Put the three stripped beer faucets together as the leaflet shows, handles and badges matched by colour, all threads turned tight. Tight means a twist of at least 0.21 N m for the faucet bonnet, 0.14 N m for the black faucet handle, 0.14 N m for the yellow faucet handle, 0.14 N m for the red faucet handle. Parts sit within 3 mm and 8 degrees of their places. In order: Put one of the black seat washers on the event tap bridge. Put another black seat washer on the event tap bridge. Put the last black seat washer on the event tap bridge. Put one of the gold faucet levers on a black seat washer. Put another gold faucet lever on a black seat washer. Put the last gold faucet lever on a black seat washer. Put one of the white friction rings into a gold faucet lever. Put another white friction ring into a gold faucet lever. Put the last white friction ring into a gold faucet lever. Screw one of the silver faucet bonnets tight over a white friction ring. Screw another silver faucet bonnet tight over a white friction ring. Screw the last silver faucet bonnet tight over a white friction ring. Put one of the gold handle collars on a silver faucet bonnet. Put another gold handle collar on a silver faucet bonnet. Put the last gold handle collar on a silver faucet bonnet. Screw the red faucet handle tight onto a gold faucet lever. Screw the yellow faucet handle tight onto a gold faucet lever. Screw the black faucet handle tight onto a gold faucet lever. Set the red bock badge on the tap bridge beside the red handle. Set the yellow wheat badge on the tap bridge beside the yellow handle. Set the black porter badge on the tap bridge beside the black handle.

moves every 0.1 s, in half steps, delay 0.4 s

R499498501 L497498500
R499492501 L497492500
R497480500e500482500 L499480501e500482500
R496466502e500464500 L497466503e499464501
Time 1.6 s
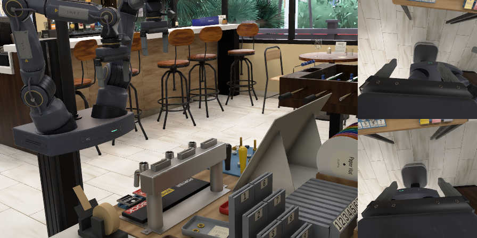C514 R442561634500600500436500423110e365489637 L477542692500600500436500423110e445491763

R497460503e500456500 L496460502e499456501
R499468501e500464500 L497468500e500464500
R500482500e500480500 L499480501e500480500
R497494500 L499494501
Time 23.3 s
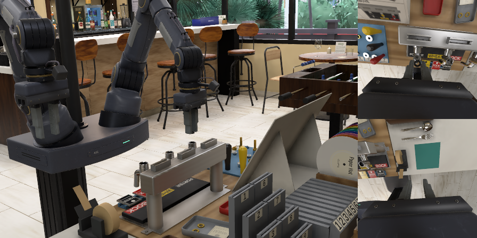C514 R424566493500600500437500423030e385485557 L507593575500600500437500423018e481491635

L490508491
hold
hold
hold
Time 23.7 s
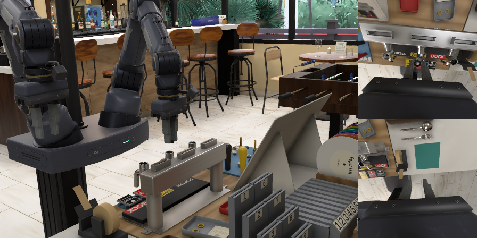C514 R424566492500600500437500423030e385485557 L493594558500600501437501423018e475495623

hold
hold
L502498507
hold
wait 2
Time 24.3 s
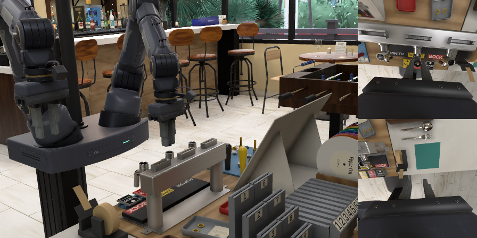C514 R424566493500600500437500423030e385485557 L492596557500600500437500423018e474496622

L501508501
L501518501
L500524503
L499524504
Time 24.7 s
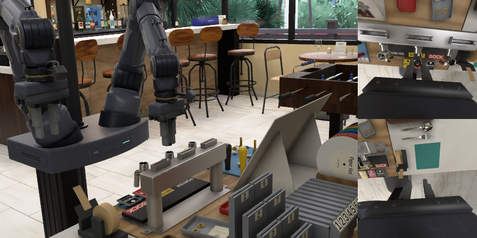C514 R424566493500600500437500423030e385485557 L492596557500600500437500423018e474496622

L500518503
L500510503
hold
hold
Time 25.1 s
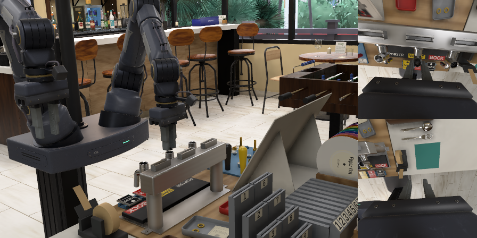C514 R424566493500600500437500423030e385485557 L492600557500600500437500423018e475497621

L499500504500498500512
hold
hold
hold
L500500503
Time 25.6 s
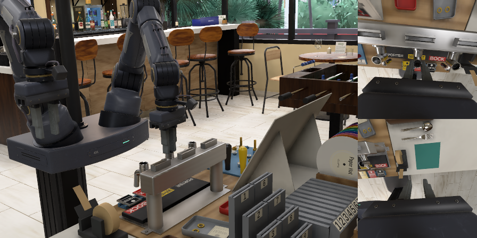C514 R424566493500600500437500423030e385485557 L492602557500600500437500423018e475498620

hold
hold
hold
L505482507
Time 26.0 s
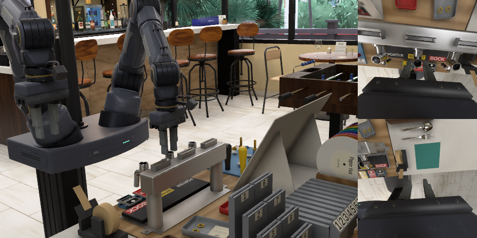C514 R424566493500600500437500423030e385485557 L492602557500600500437500422030e475498620

L514468515
L539464540
L566468564
L584480580
L592492589
L596500593
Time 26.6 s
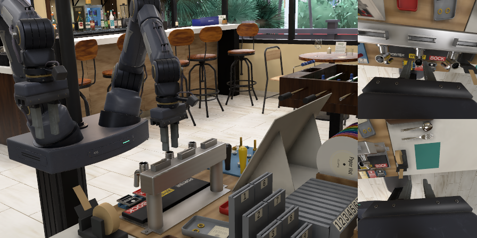C514 R424566492500600500437500423030e385485557 L493598558500600500437500422030e475497622

L595504592
L596508593
L593512591
L595516592
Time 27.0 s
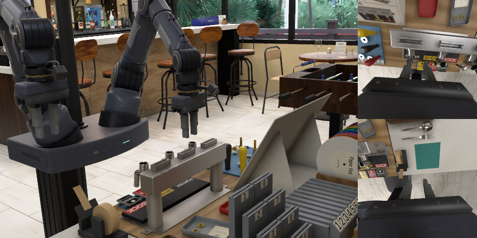C514 R424566493500600500437500423030e385485557 L511594575500600500437500422030e483492634

L595518589
L598520592
L593522591
L593526591
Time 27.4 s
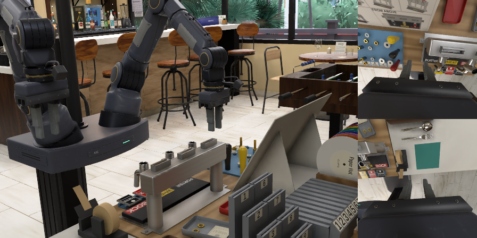C514 R424566493500600500437500423030e385485557 L531596595500600500437500422030e492492645

L595530589
L592532586
L592534589
L587538585
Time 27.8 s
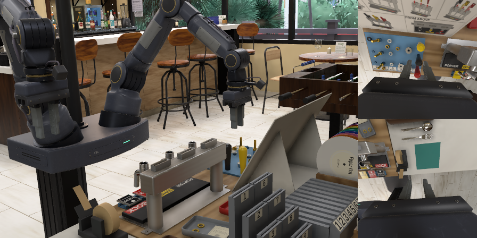C514 R424566493500600500437500423030e385485557 L555601617500600500437500422030e504498654

L587546582
L577554573
L563562561
L538570536
